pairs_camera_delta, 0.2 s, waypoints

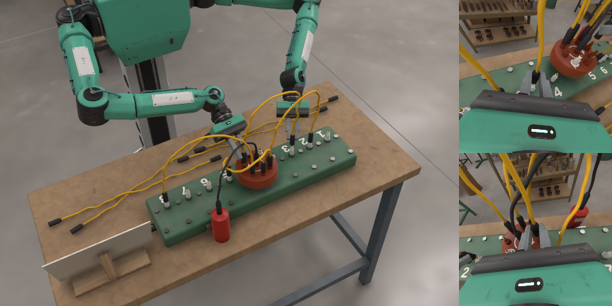R 42 4 1534, 48 86 -17, -85 41 -33, 16. L 216 -57 1652, -3 98 -22, -100 -1 8, 16. Base. Camera 1320, -5 -69 -72

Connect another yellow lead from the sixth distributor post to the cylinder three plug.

R: position x=+0 y=+10 z=+9 grip=-16 | L: position x=+0 y=+8 z=+8 grip=-16 | base forward=+0 left=+0 turn_left=+0.0
